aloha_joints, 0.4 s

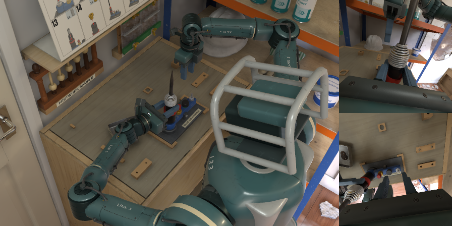R joints 115 59 -107 100 -76 93 38, 454 -309 1074, -1 0 -100, 2 -100 0, 36. L joints 77 16 -100 85 6 27 69, 425 -182 1031, -14 -99 -8, -99 14 0, 34. Torso joints 418. Base. Camera -122 599 2101, 38 -53 -76, -79 -61 4
[1.346, 0.273, -1.737, 1.488, 0.100, 0.475, 1.197, 0.31, 2.013, 1.029, -1.870, 1.745, -1.328, 1.621, 0.671, 0.32, 0.418, 0.000, 0.000, 0.000]

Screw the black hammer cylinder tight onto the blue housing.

[1.400, -0.038, -1.826, 0.848, 0.029, 1.303, 1.283, 0.22, 2.015, 1.028, -1.869, 1.746, -1.326, 1.622, 0.673, 0.32, 0.418, 0.000, 0.000, 0.000]
